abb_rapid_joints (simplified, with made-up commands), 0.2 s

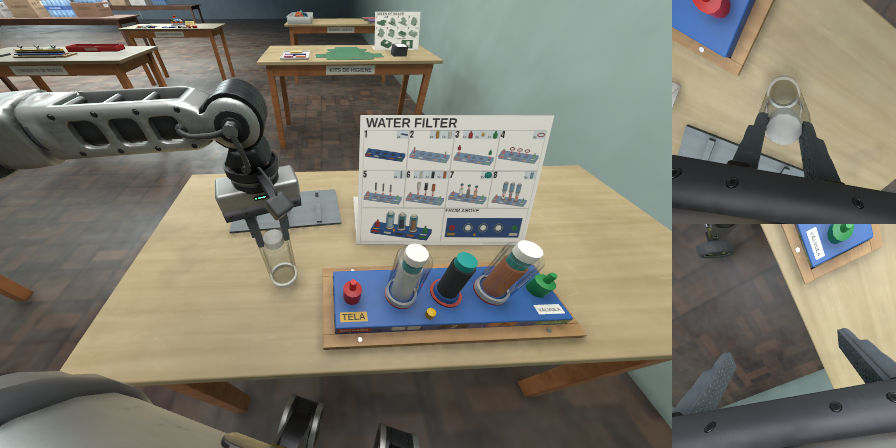R joints 139 90 -121 112 -83 107 -72, 330 -431 228, 1 0 -100, 100 9 1, 110. L joints 93 57 -90 125 -87 91 -76, 354 200 151, 0 0 -100, -58 82 0, 34. Torso joints 350. Base. Head 15 46. Camera 118 21 464, 67 18 -72, 26 -97 0
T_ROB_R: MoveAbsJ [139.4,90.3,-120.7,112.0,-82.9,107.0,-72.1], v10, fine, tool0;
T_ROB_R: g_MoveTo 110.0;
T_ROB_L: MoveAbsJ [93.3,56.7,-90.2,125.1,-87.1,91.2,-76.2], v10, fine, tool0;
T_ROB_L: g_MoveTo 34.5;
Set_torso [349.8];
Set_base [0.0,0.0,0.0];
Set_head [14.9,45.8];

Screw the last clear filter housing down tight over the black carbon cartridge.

T_ROB_R: MoveAbsJ [139.4,90.3,-120.7,111.9,-82.8,107.1,-72.1], v10, fine, tool0;
T_ROB_L: MoveAbsJ [97.8,51.5,-88.2,123.1,-81.7,94.1,-59.1], v300, fine, tool0;
T_ROB_L: g_MoveTo 26.4;
Set_head [14.8,45.8];
